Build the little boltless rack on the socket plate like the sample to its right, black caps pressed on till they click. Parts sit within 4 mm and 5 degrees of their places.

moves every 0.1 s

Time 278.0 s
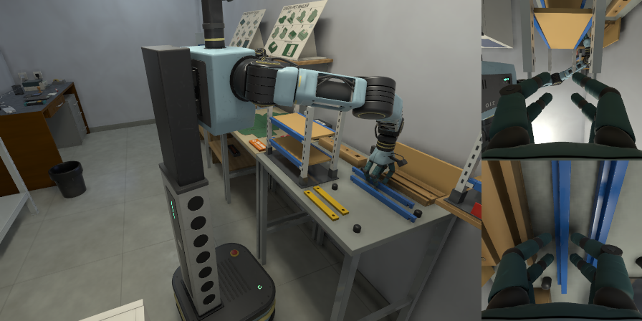C528 R629636456500600500406500465027t519478631i519521631m481521631r481479631e582543408 L544555549532535412594500534030t518523631i519476631m481477631r481523631e452549580

R499508499
R499504499
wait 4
R499499500
hold
hold
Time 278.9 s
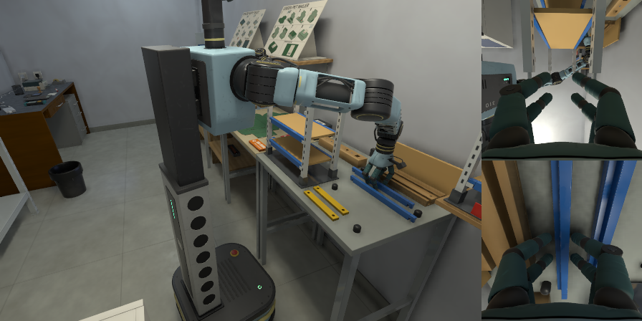C528 R629638456500600500406500465027t519478631i519522631m481522631r481478631e582545408 L544555549532535412594500534030t518523631i519476631m481477631r481523631e452549580

Rt500511500i500490500m500490500r500510500
Rt500509497i500487496m500487496r500513496
Rt500503500i500497500m500497500r500504500
Rt500504498i500494498m500494498r500505498
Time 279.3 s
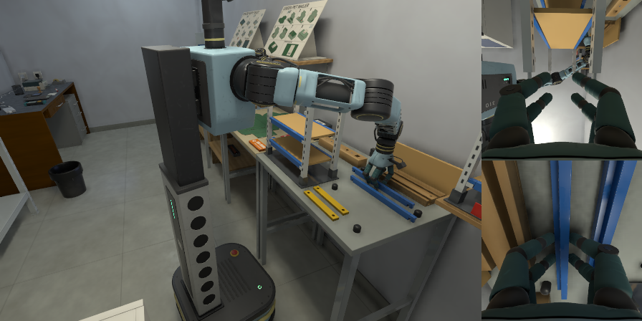C528 R629638456500600500406500465017t519483631i519517630m481517631r481483631e582545408 L544555549532535412594500534030t518523631i519476631m481477631r481523631e452549580

Rt500519493i500474488m500474488r500526488
Rt500531483i500458471m500458471r500542471
Rt500534477i500454461m500454461r500547461
Rt500533478i500454461m500454461r500545462
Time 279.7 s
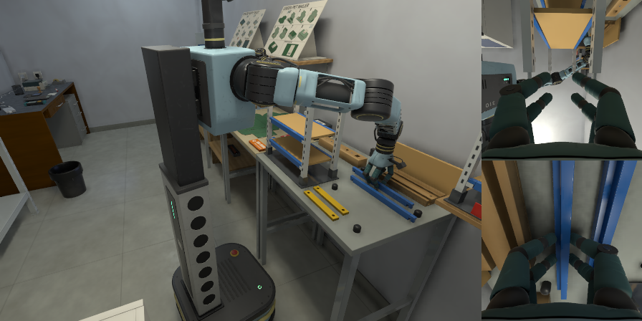C528 R629638456500600500406500465012t519487629i519515630m481515630r481486630e582545408 L544555549532535412594500534030t518523631i519476631m481477631r481523631e452549580

R499494499
R499484499
R499471499500498500500t499531480e502482493
R498458498500494500500e502474488
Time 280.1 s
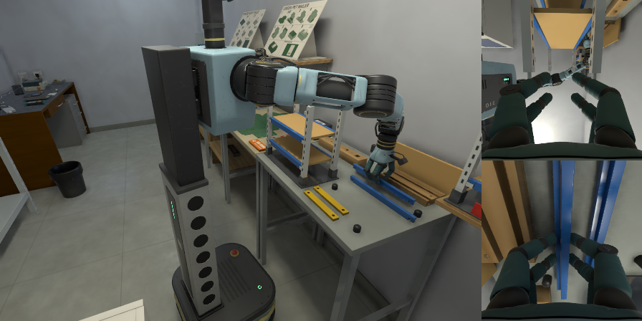C528 R629632456500600500407500464012t519487629i519515630m481515630r481486630e582542407 L544555549532535412594500534030t518523631i519476631m481477631r481523631e452549580

R497447497500486500500
R496438496500477500500
R496433495500469500500
R496432495500465501500
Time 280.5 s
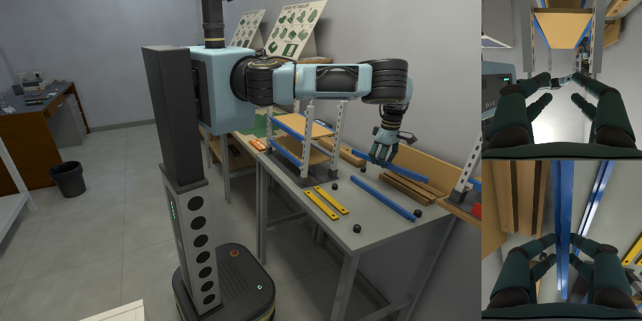C528 R628612455501600501419501441012t518487629i519515630m481515630r481486630e582532400 L544555549532535412594500534030t518523631i519476631m481477631r481523631e452549580

R496433494499464501500
R496434495499463501500
R496434494499463500500
R496435495500463500500
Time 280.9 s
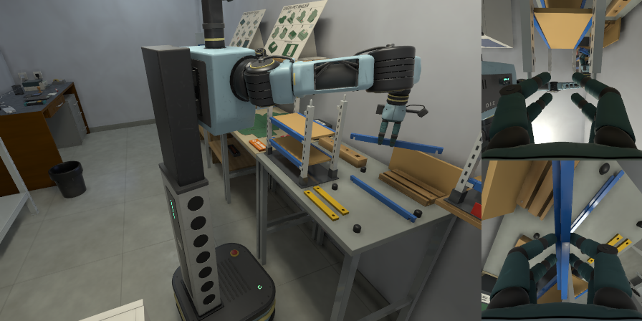C528 R627591453501600500451501413012t518487629i519515630m481515630r481486630e580524394 L544555549532535412594500534030t518523631i519476631m481477631r481523631e452549580

R495435495500463500500
R495435495500463500500e495478497
R495435495499463500500
R495435495499464500500
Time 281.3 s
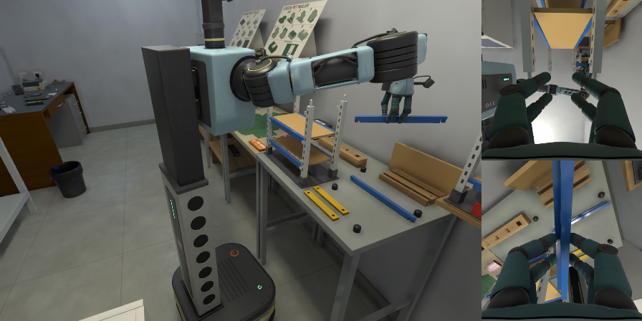C528 R626569452501600501491501400012t518487629i519515630m481515630r481486630e578517391 L544555548532535412594500534030t518523631i519476631m481477631r481523631e452549580

R492438498499464501500
R488443502500464501500
R481452508500463500500
R476461513500463500500
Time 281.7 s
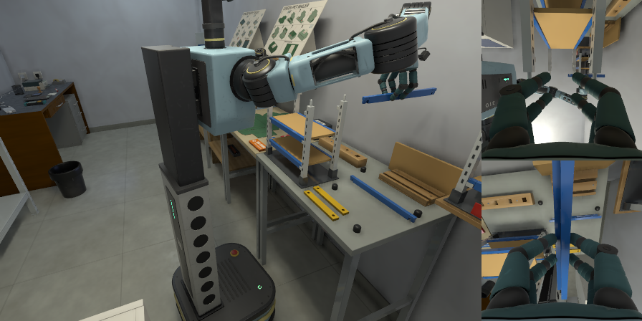C528 R623553453500600501527501404012t518487629i519515630m481515630r481486630e577511392 L544555548532535412594500534030t518523631i519476631m481477631r481523631e452549580

R469472519499463500500
R464482525499464500500
R459492530500464500500e500492511
R456499533500464500500
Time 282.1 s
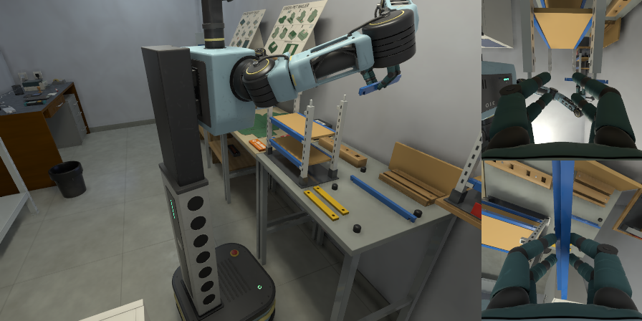C528 R610545462501600500569499427012t518487629i519515630m481515630r481486630e576508394 L544555549532535412594500534030t518523631i519476631m481477631r481523631e452549580

R454504535500464501500
R453505535500464501500
R453506536500464501500
R453507536501464501500i500454460m500454460
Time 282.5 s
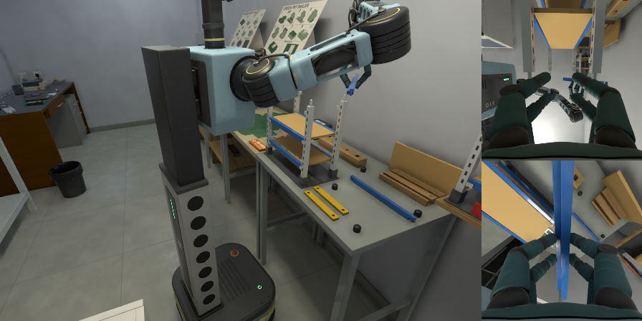C528 R595547474500600499592499462012t518487629i519515630m481515630r481486630e577507400 L544555549532535412594500534030t518523631i519476631m481477631r481523631e452549580

R453507536501464501500
R453506536501465501500e501496529 L499499499
R453506536501464500500
R452507537501464500500
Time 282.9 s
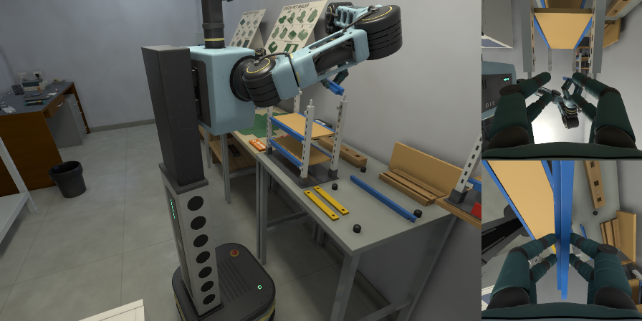C528 R579549487501600500600499503012t518487629i519515630m481515630r481486630e578506409 L544555549532535412594500534030t518523631i519476631m481477631r481523631e452549580

R459514536501467500500
R473524534500472501500
R490531528500481501500
R503531519501489501500
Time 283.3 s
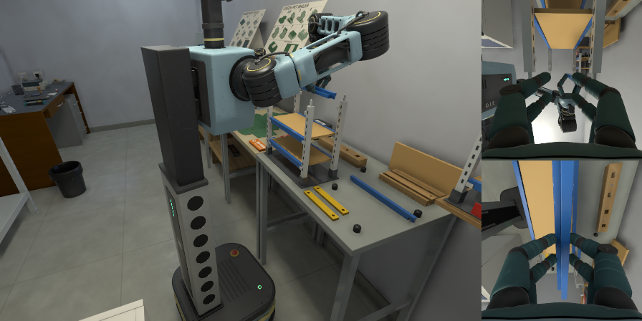C528 R571557498500600499595500533012t518487629i519515630m481515630r481486630e578508421 L543555549532535412594500534030t518523631i519476631m481477631r481523631e452549580

R508523510
R507513503
Rt501531481
hold
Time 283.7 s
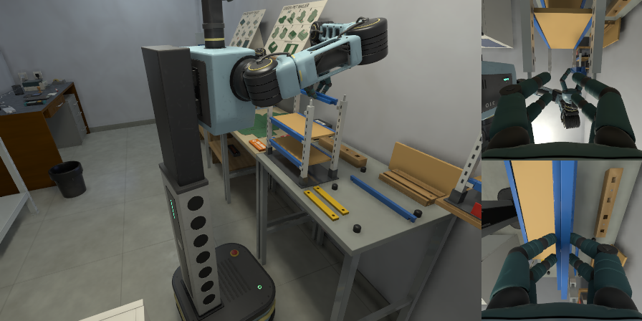C528 R573562500500600500594500535012t519487629i519515630m481515630r481486630e579511423 L544555549532535412594500534030t518523631i519476631m481477631r481523631e452549580

hold
hold
R500500498
hold
R501500497500501500500
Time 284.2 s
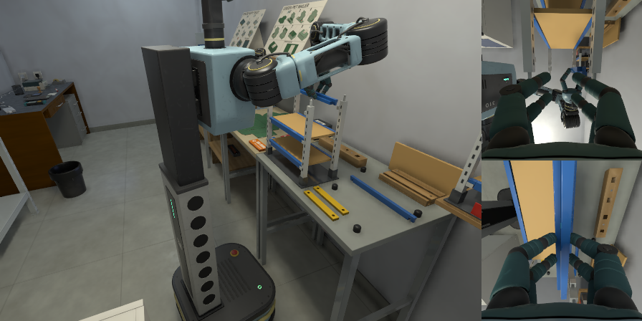C528 R573562500500600500594500535012t519487629i519515630m481515630r481486630e579511423 L544555549532535412594500534030t518523631i519476631m481477631r481523631e452549580

R504501496500502500500
R507502497500503500500
R507501501500504500500
R507501504500502500500
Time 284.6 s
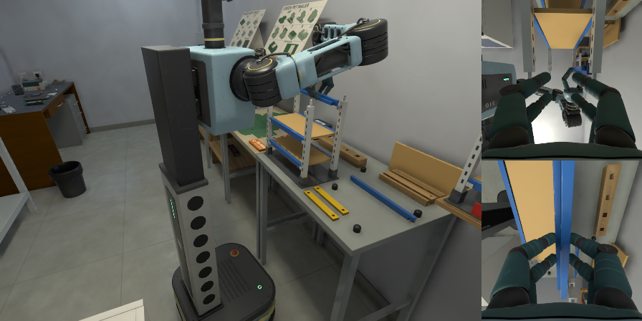C528 R575562500500600500595500532012t519487629i519515630m481515630r481486630e579512423 L543555549532535412594500534030t518523631i519476631m481477631r481523631e452549580

R507501504500499499500
R508501503500497499500
R507502501501496500500
R506503499501496500500
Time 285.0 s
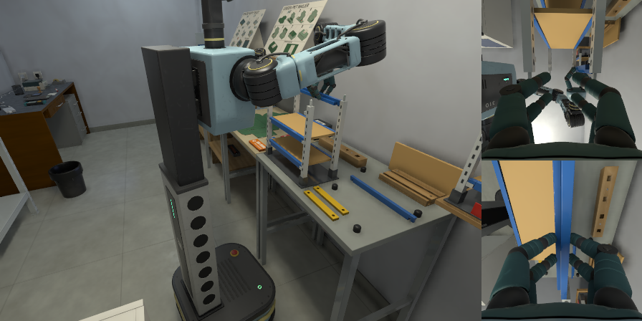C528 R578563501500600500594500534012t519487629i519515630m481515630r481486630e579512425 L543555549532535412594500534030t518523631i519476631m481477631r481523631e452549580

R503506498
R501508498
R500510498
R500508498
